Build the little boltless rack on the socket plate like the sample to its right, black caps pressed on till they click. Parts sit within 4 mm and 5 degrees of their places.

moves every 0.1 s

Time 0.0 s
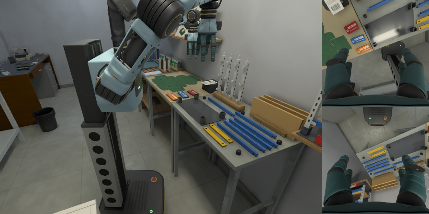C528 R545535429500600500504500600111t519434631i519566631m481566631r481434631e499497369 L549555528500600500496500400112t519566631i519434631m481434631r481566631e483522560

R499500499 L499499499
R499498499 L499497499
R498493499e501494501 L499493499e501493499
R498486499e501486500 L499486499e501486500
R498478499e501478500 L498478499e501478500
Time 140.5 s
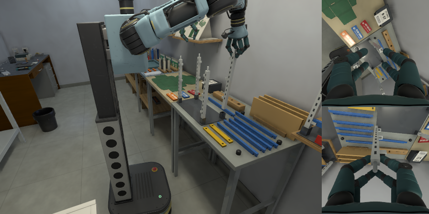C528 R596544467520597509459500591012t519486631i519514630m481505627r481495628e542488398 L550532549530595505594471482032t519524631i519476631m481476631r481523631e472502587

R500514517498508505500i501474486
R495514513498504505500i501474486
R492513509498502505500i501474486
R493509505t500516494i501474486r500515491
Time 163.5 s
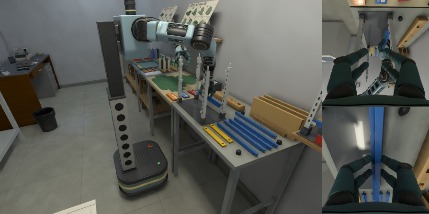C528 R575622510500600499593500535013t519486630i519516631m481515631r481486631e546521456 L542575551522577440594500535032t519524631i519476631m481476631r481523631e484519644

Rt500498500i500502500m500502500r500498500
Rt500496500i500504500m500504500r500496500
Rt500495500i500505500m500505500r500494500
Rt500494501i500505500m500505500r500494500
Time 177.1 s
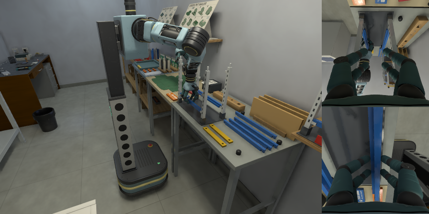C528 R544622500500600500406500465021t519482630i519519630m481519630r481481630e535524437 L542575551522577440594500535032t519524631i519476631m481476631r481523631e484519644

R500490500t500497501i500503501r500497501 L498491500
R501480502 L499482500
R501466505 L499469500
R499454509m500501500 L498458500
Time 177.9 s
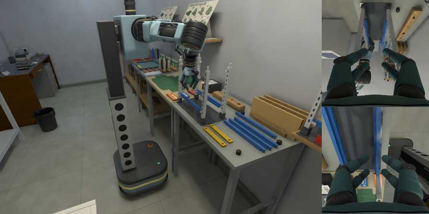C528 R544598505500600501406501465026t519479631i519521631m481522631r481478631e533516433 L542552551523577440594499535032t519524631i519476631m481476631r481523631e483510645

R494434513 L499457500e500483498
R495433509 L499468500e500485498
R497432503 L498481500
R499432498
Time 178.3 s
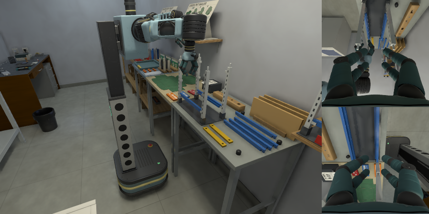C528 R542575508501600501406501465026t519479631i519521631m481522631r481478631e532509433 L542540551522577440594500535032t519524631i519476631m481476631r481523631e483505645

R501433491
R503434487 L499499500
R504437483
R505442482
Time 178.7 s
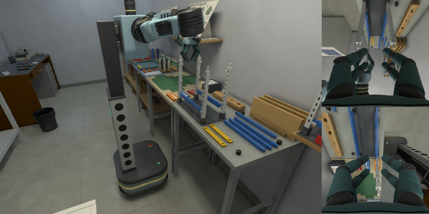C528 R544554504501600501406501465026t519479631i519521631m481522631r481478631e528505429 L542539551522577440594500535032t519524631i519476631m481476631r481523631e483504645

R504452485
R503464489
R501478494
hold
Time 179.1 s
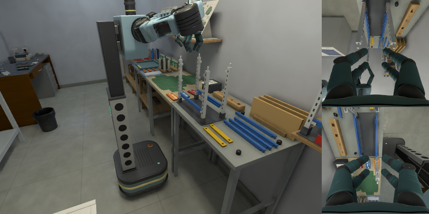C528 R545540500500600501406501465026t519479631i519521631m481522631r481478631e526503428 L542539551522577440594500535032t519524631i519476631m481476631r481523631e483504645

R499496499499500500500
hold
hold
hold
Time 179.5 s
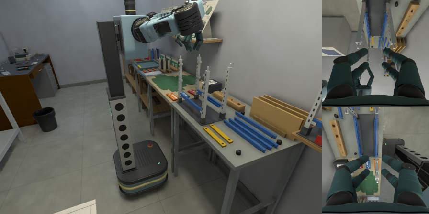C528 R545540500500600500406500465026t519479631i519521631m481522631r481478631e526502428 L542539551522577440594500535032t519524631i519476631m481476631r481523631e483504645

B499495502
B498486505
B497476508
B496467510
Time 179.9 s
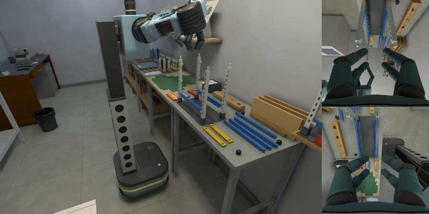C528 R547539496500600500407500463026t519479631i519521631m481522631r481478631e529502424 L543539547524576440593500536032t519524631i519476631m481476631r481523631e482504640

B495459513
B494452515
B494447517
B493444519
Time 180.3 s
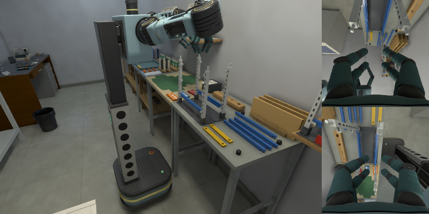C528 R554539478500600500409500459026t519479631i519521631m481522631r481478631e538502408 L547539529526577442591500541032t519524631i519476631m481476631r481523631e482504621

B493441520
B493440519
B493442519
B493445518
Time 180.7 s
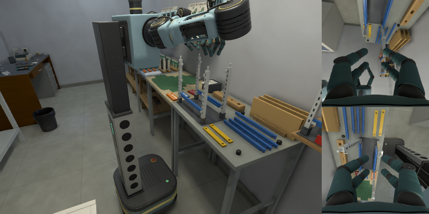C528 R564540459500600500411500454026t519479631i519521631m481522631r481478631e552502388 L554539509530577443589500546032t519524631i519476631m481476631r481523631e483505598

B494448517
B495454515
B496462512
B496470510
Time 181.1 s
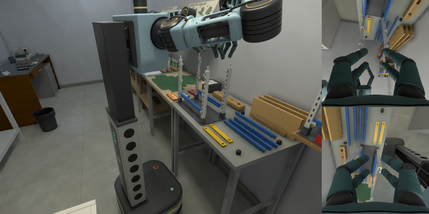C528 R571540445500600500413500450026t519479631i519521631m481522631r481478631e563502373 L560539495532577445587500550032t519524631i519476631m481476631r481523631e485505579

B497479507
B498488504
hold
R498499502
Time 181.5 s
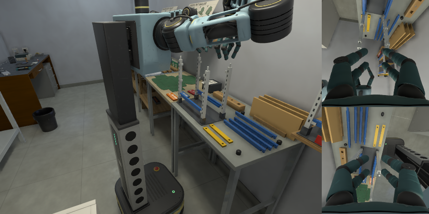C528 R573540442500600500414500449026t519479631i519521631m481522631r481478631e567502369 L560539492533577445586500551032t519524631i519476631m481476631r481523631e485505574

hold
hold
hold
hold
